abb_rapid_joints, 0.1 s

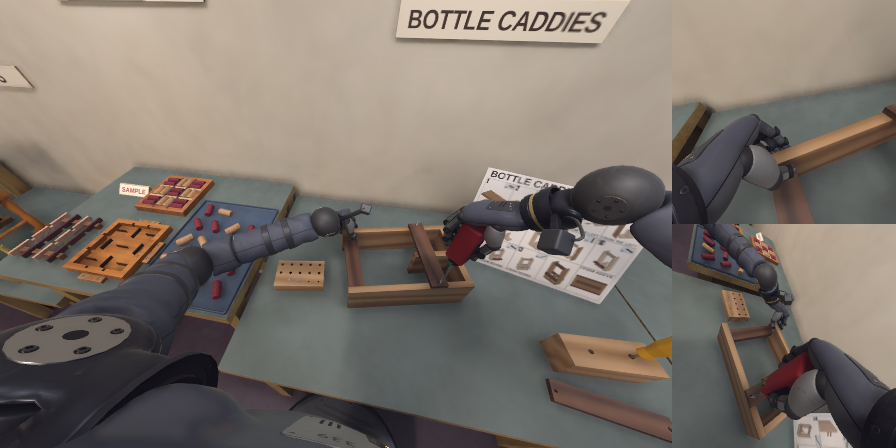R joints 86 54 -79 116 91 -61 0, 480 -125 278, 0 0 -100, 48 88 0, 36, tips 16 21 124, 21 73 125, 3 71 125, -12 70 121, -27 68 109. L joints 41 37 -57 100 21 -64 88, 606 134 86, 17 -39 -90, -92 -40 -1, 14, tips 16 -30 124, 21 -58 125, 4 -60 125, -12 -59 121, -27 -58 109. Torso joints 741. Base. Head 20 47. Camera 124 27 652, 64 23 -73, 34 -94 0
T_ROB_R: MoveAbsJ [85.8,54.5,-79.0,115.7,91.3,-61.1,-0.4], vmax, fine, tool0;
T_ROB_R: g_MoveTo 35.9;
T_ROB_R: Set_thumb [15.7,21.2,124.3];
T_ROB_R: Set_index [21.3,72.8,125.3];
T_ROB_R: Set_middle [3.4,71.4,124.5];
T_ROB_R: Set_ring [-11.8,69.8,121.3];
T_ROB_R: Set_little [-27.4,68.3,109.4];
T_ROB_L: MoveAbsJ [41.3,36.6,-57.2,99.5,20.6,-63.9,88.4], vmax, fine, tool0;
T_ROB_L: g_MoveTo 13.6;
T_ROB_L: Set_thumb [15.5,-30.3,123.9];
T_ROB_L: Set_index [21.5,-58.4,125.0];
T_ROB_L: Set_middle [4.2,-59.5,124.9];
T_ROB_L: Set_ring [-12.4,-59.0,121.1];
T_ROB_L: Set_little [-27.3,-58.1,109.1];
Set_torso [741.0];
Set_base [0.0,0.0,0.0];
Set_head [19.8,47.0];

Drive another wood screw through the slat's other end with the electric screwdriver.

T_ROB_R: MoveAbsJ [85.5,54.6,-79.2,115.7,90.9,-60.8,-0.1], vmax, fine, tool0;
T_ROB_R: g_MoveTo 21.0;
T_ROB_R: Set_thumb [20.5,56.2,112.3];
T_ROB_R: Set_index [21.2,51.8,119.3];
T_ROB_R: Set_middle [3.7,61.4,121.4];
T_ROB_R: Set_ring [-11.2,64.6,120.1];
T_ROB_R: Set_little [-27.3,68.8,109.4];
T_ROB_L: MoveAbsJ [41.4,36.6,-57.2,99.5,20.7,-64.1,88.5], vmax, fine, tool0;
T_ROB_L: g_MoveTo 0.0;
T_ROB_L: Set_thumb [16.5,-45.4,119.1];
T_ROB_L: Set_index [20.6,-51.1,122.6];
T_ROB_L: Set_middle [4.3,-57.5,124.3];
T_ROB_L: Set_ring [-11.6,-55.1,119.4];
T_ROB_L: Set_little [-25.8,-56.2,108.5];
